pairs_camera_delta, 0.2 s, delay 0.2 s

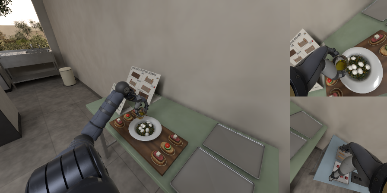R 514 269 147, 0 86 51, 78 -32 54, 96, tips 15 -12 123, 21 106 124, 4 106 125, -13 107 122, -28 104 102. L -22 98 722, 3 88 48, -71 36 -61, 51, tips 16 -13 124, 23 -79 125, 6 -78 126, -10 -43 56, -22 -41 51. Base. Camera 619, 0 -86 -51

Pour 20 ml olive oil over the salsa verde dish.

R: position x=+0 y=+0 z=+0 thumb thumb_x=+0 thumb_y=+0 thumb_z=+0 | L: position x=+1 y=+4 z=+2 rotation rx=-12.3 ry=+6.0 rz=-10.1 grip=-15 thumb thumb_x=+3 thumb_y=-36 thumb_z=-9 index index_x=-2 index_y=+20 index_z=-4 middle middle_x=+0 middle_y=+16 middle_z=-4 ring ring_x=+0 ring_y=+0 ring_z=+0 little little_x=+0 little_y=+0 little_z=+0 | base forward=+0 left=+0 turn_left=+0.0
